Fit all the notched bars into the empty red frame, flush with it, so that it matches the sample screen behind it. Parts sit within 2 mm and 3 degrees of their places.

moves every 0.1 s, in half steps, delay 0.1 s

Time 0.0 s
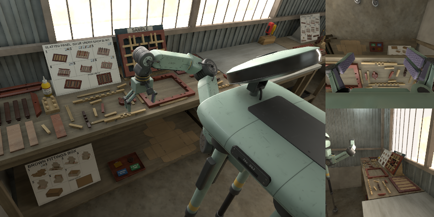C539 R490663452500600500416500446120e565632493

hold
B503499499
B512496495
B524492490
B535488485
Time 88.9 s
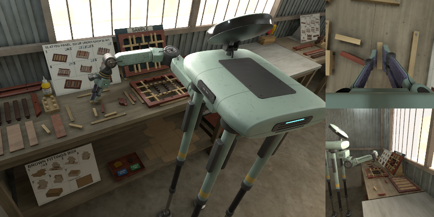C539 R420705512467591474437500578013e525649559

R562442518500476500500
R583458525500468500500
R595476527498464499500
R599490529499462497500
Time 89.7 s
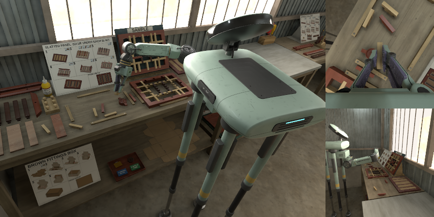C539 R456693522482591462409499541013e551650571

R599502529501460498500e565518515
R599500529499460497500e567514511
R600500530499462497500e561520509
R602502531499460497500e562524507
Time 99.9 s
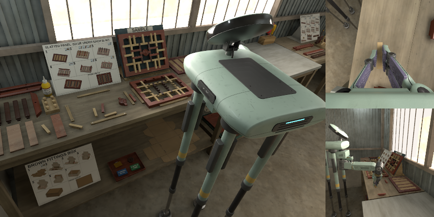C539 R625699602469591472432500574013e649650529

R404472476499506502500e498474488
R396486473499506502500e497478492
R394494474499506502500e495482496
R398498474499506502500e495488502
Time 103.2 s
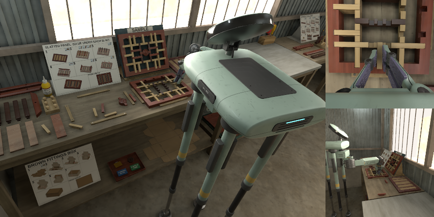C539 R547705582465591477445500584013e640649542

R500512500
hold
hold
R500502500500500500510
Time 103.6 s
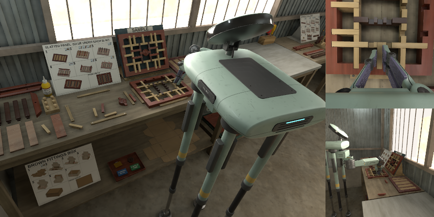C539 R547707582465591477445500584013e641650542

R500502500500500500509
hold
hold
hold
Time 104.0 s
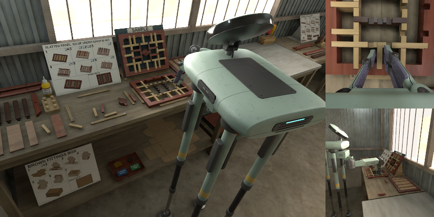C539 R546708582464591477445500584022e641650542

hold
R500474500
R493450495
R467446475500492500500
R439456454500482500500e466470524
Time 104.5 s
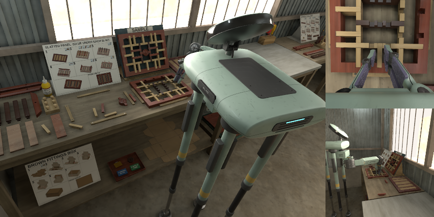C539 R546702582465591477445500584022e640648541

R421470440498474499500
R419486435498472499500
R417494434500472500500
R417496434500472500500
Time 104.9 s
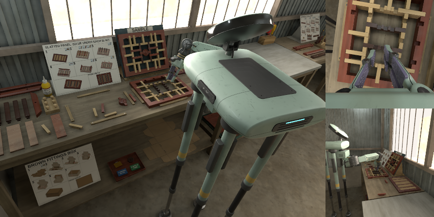C539 R529695568471591471430500571022e628642551

R417498434499470502500e429490548
R417500434499470502500e421490547
R416500436499472502500e416494545
R415500433499470502500e404514551
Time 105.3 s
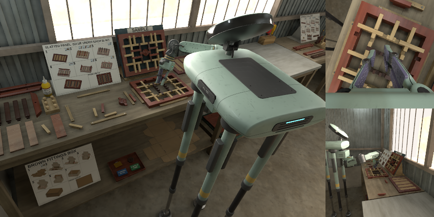C539 R513695556477591465417500556022e616640559

R416500436500470500500e402530552
R415500435499470502500
R418500437499472502500
R419500435500472500500
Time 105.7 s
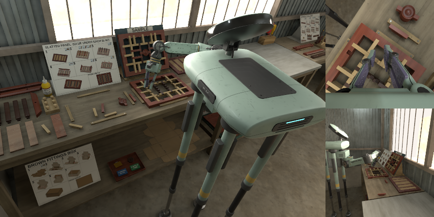C539 R494695541485591461407500536022e594644569

R417500434500472500500
R418500437499472502500
R417500434501470503500
R418500437501472503500e385500484
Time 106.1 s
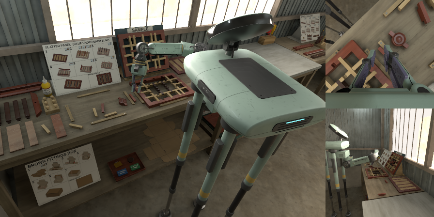C539 R476695527495591458401501515022e568645572

R415500435499472502500e383500474
R416500436499472502500
R417500434500470500500
R416502436502470501500
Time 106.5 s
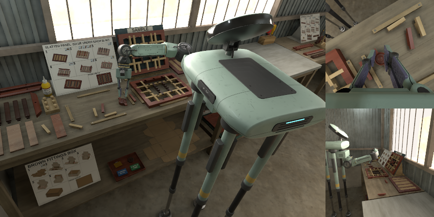C539 R458695513503591458400500493022e542645567

R416502436501472503500
R416504436499472502500
R421504440499474502500
R430506446501476503500e418502422
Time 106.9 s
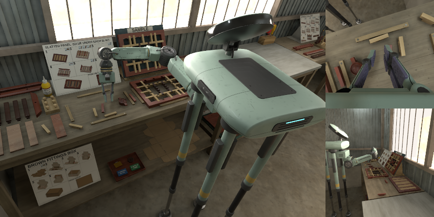C539 R440695499513590459404501471022e517649553

R443510456501484503500e438498432
R452510464501490503500e454502444
R471516481
R486518492
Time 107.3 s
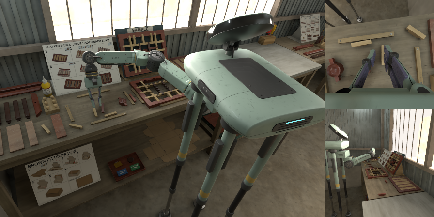C539 R427697488518591462409500458022e502650538

R494514499
R497508501
hold
hold
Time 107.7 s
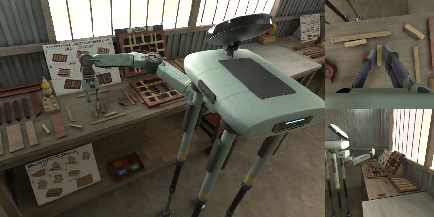C539 R425700487518591462410500457022e501652536

hold
R501512503
R500526504
R500534504
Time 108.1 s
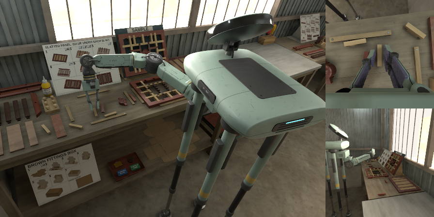C539 R425702487518591462409500458022e501652537

R499532502
R500524500
R500516500
hold
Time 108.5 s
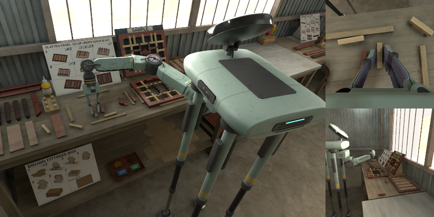C539 R425708488518591462409500458022e501655538

hold
R500500500500500500478
R500502500
hold
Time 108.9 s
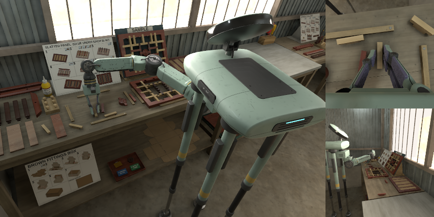C539 R425708488518591462409500458018e501656538

hold
hold
hold
hold
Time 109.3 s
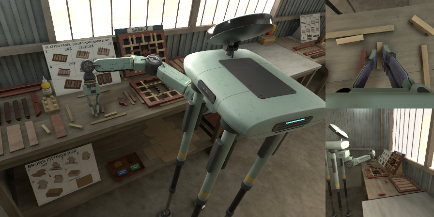C539 R425708488518591462409500458013e501656538

hold
R500474500
R505446504
R521434526
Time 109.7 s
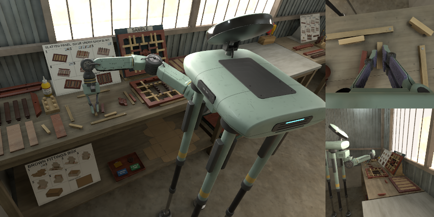C539 R425705488518591462409500458013e501655538

R542442555500498500500
R556458574498496499500
R565476582499496497500
R566490585499496497500e567484557
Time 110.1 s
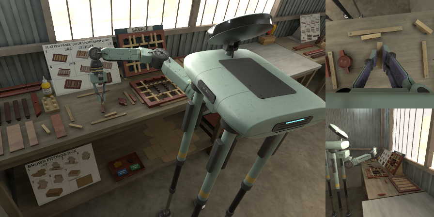C539 R437694502518591462410499456013e512648549

R567494587501496498500e570486554
R569498588501496498500
R568500585501494498500
R569502588
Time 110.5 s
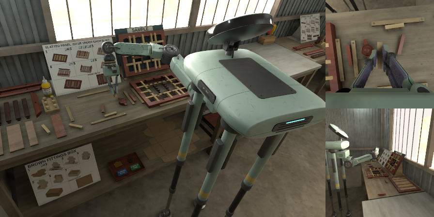C539 R449693519519591463411500454013e524646558

R566502585498496499500
R567500587498496499500
R569500588501494498500e567496526
R567500587
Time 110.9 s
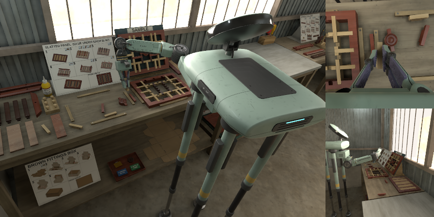C539 R464693538520591463413499451013e540648566

R567500587501496498500
R566502585500496500500
R566504585500496500500
R563506581501496498500e552486505
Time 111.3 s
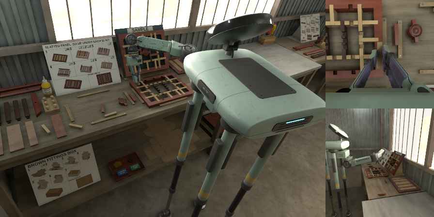C539 R479693557521591463414499449013e554648571

R560512578501496498500e546476500
R551516565e537488500
R538520549503498499500
R523522532
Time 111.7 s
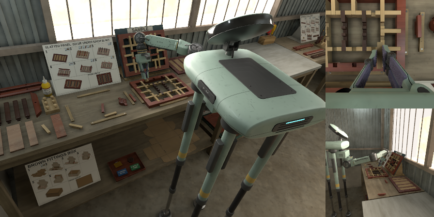C539 R491696572522591464415500447013e564646572

R510522513500498500500
R505518504
R502514501
R500510500
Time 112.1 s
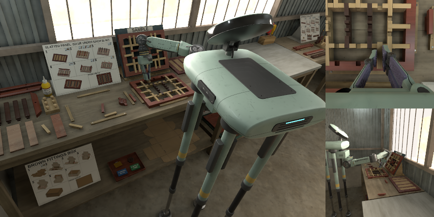C539 R493700575523591465416500446013e566648573

R498508499
R498506499
R500504500
hold
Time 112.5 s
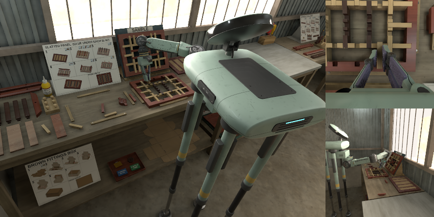C539 R493702575523591465416500446013e566649573

R500502500
hold
hold
hold
R499504502
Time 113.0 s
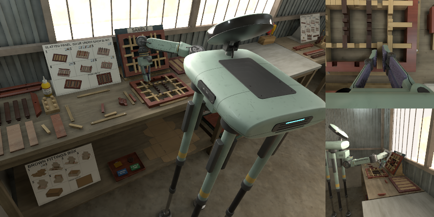C539 R493702575523591465416500446013e567649573

R499508502
R500512500
R501512498
R500514500
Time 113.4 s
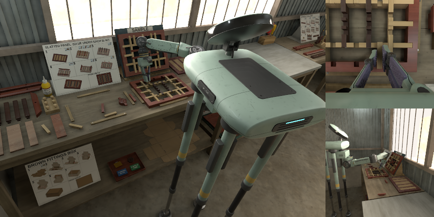C539 R493704575522591465416500446013e567650573

R500512500
R500510500
R500510500
R500514500
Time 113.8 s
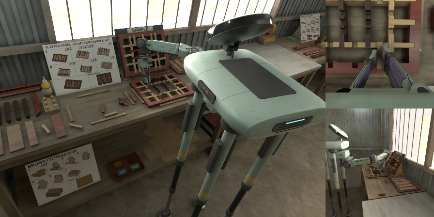C539 R493706575522591465416500446013e567651574

R500512500
hold
hold
R500502500500500500510
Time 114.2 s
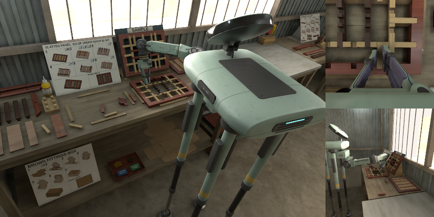C539 R493707575523591465416500446013e567652574

R500502500500500500507
hold
hold
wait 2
R498472499
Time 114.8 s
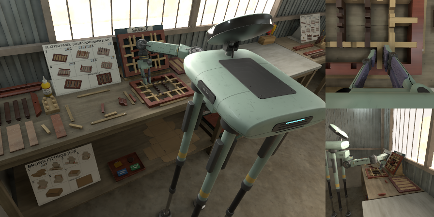C539 R493708575523591464416500446020e567652574

R496448494500502500500
R484446467500514500500
R470458442500528500503e501468492
R464474430500536500503e501470492
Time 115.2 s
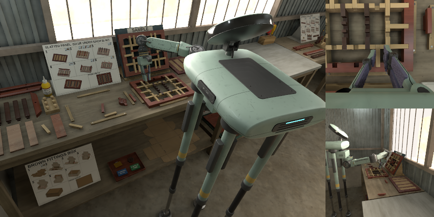C539 R491699572521591463413500450020e566648573

R462484425500538500500
R461492423500538500500
R459496422498540499500
R460498424497540501500
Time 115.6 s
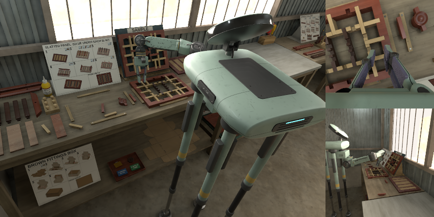C539 R482695554509591460402501478023e567642571

R460498426499538502500e498510504
R460500424499540502500
R460502424497540501500
R461500423498540499500e487500499
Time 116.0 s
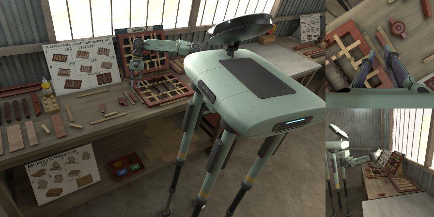C539 R475695540499591459400500504023e566643571

R460500424500538500500e483502499
R460500426499538502500e480496496
R460500424499540502500e476498496
R460500424499538502500e469500496
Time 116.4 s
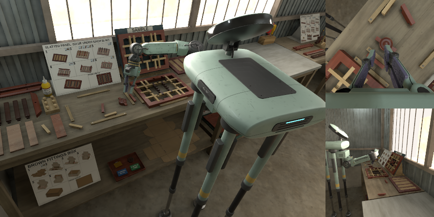C539 R466695523487591460405500532023e562641570

R462500427499538502500e463504495
R462500425500538500500e455508494
R460502424499538502500e450494485
R460504424499540502500e445492481
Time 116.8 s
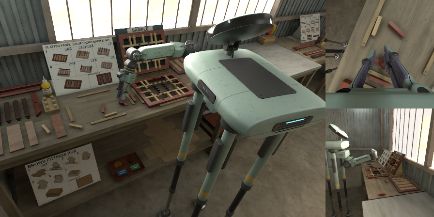C539 R458695507476591466418500558023e553642569

R464504426500538500500e438504482
R465506433499532502500e435510479
R471512446499526502500e449496476
R481516464
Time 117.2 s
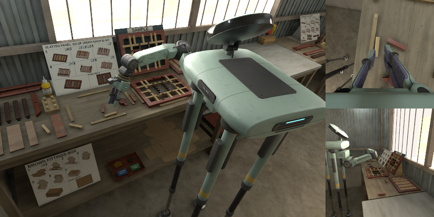C539 R449696490467591474439500579023e537641563

R491516481500506500500
R496514494
R499508497
R500504500
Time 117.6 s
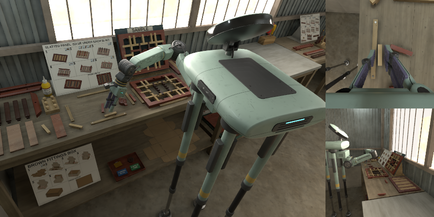C539 R447699486466591476443500582023e535641562

hold
hold
hold
R499512502
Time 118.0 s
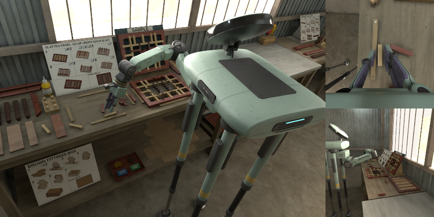C539 R447700486466591476443500582023e535641562

R501526503500498500500
R501532503
R502532501
R500524500
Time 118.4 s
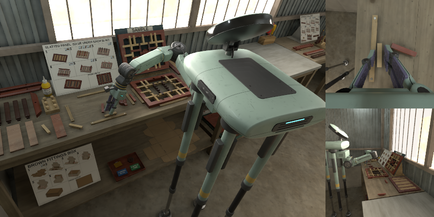C539 R447705487466591476442500581023e534643563

R500518500
hold
hold
R500500500
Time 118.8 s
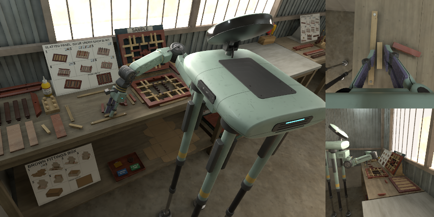C539 R447708487466591476442500581023e534645563

R500500500500500500477
hold
hold
hold
hold
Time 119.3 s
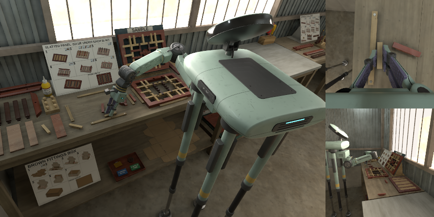C539 R447708487466591476442500581014e534645563

hold
hold
hold
hold
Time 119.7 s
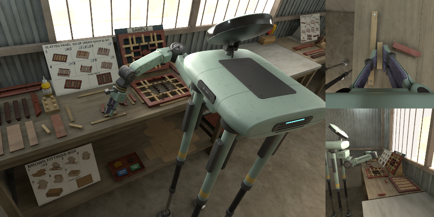C539 R447708487466591476442500581013e534645563

hold
R500476500
R503450503500498500500
R516438524500490500500
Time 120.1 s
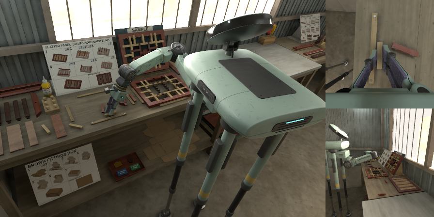C539 R447703487466591476441500581013e535643563

R530444547500480500500
R540458565498470499500
R545474573498464499500
R546490576500464500500
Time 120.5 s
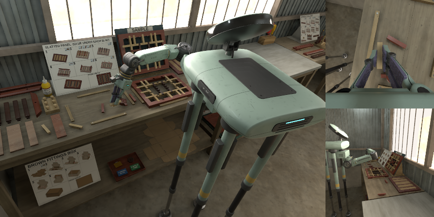C539 R454694498470591470429500570013e544645567

R549494579501464498500
R551498580501462498500
R551500580501462498500
R549502579501464498500
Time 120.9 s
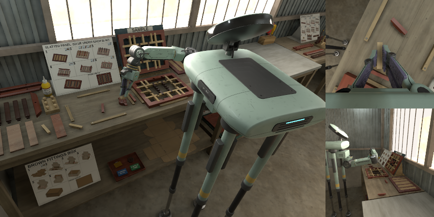C539 R464693514479591463412499548013e557654573

R550502582501464498500
R551502580501462498500
R551502580501462498500
R550502578501464498500
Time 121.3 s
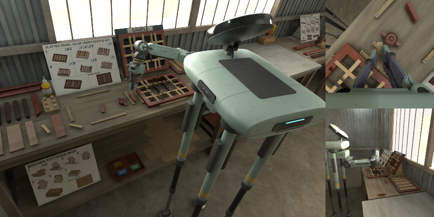C539 R475692532490591459403499523013e566661575

R549502579501462498500
R551502580501462498500e527480498
R551502580501462498500e535446493
R552500583503462499500e529428488
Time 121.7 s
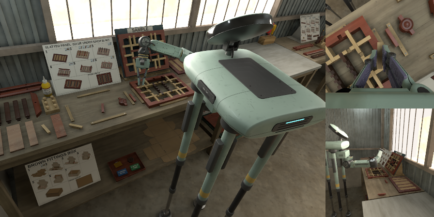C539 R486693549502591458400500495013e571662576

R549502579502464501500e521436487
R549504579500464500500e514446487
R549504579500464500500e508466491
R547506579503464499500e504484495
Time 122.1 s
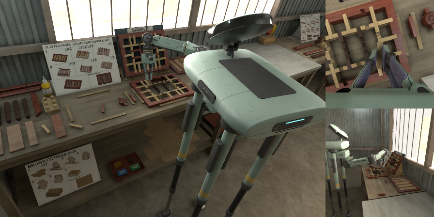C539 R498693569514590460406499465013e577647573

R545510573503466499500e502482494
R537516561503474499500e502484494
R531520550503482499500
R520522530500490500500
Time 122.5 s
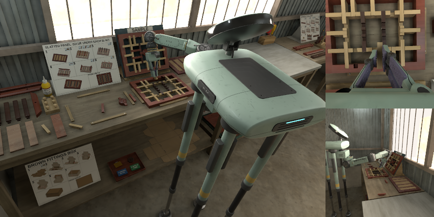C539 R506696581522591464414500449013e577645572

R509524515500496500500
R502520505
R500514500
R498510499
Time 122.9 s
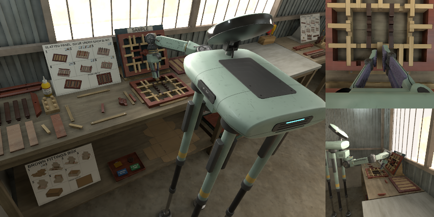C539 R508700584523591464416500446013e578648573

R500508500
R500506500
R500504500
hold
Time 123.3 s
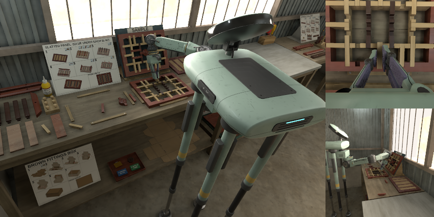C539 R508702584523591465416500446013e578649573

hold
hold
R499504497500498500500
R499510497
R498512499
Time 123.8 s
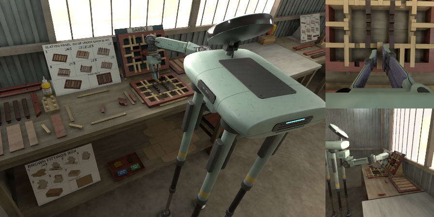C539 R507703584523591465416500445013e578649573

R500512500
R502510501
R502510501
R500510500e501494498
